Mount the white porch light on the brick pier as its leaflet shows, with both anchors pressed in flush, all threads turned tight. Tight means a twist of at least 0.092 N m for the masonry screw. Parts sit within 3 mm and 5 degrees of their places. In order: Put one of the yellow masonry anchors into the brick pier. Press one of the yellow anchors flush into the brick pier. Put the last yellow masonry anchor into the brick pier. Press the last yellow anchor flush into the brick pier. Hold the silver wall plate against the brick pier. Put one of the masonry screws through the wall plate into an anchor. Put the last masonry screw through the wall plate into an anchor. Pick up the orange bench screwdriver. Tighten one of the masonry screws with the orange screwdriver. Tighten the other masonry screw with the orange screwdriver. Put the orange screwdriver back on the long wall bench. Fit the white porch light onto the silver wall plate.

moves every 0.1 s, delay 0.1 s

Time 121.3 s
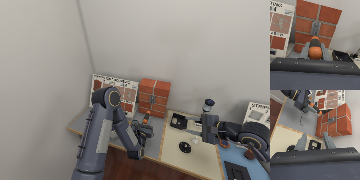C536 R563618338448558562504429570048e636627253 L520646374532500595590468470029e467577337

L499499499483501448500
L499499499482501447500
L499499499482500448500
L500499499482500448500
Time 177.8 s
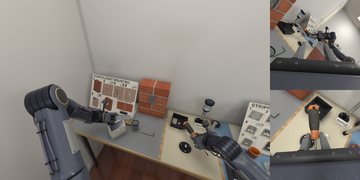C536 R590656345498574568596482522027e636639247 L493630358600500496497430429050e429564319

R528515493498517505500e500511487
R527516493498516505500e500511486
R528518493498517506500e498514488
R527518493499517506500
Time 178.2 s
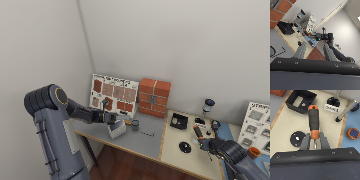C536 R602664343509576564600491497027e635644242 L493630358600500496497430429050e429563319

R525520493499517505500
R522522494499517505500
R518524495499515504500
R512524496500511503500e493519495
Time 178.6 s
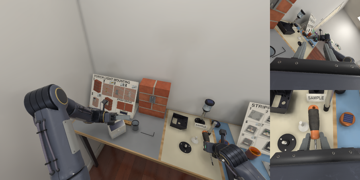C536 R612674341518578559596498473027e634650238 L493630358600500496497430429050e429563319

R507523497500507501500
R503520498
R500515499
R499510499
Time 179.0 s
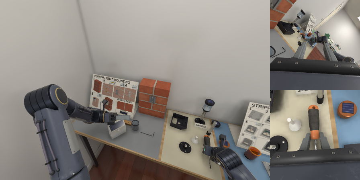C536 R614683340521579558594499467027e631655236 L493630358600500496497430429050e429563319

R499506499
hold
hold
hold
R499499499500500500519 L497496499495497494497
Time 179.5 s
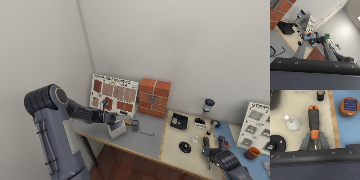C536 R614685340521579558594499467027e631656235 L493630359600500496497430429050e429563319

R499497499 L493492499490494489500
R498485496 L491492499488492488500
R497472492e505489500 L492492499488492487500
R495467491501499500500 L491493498488492487493
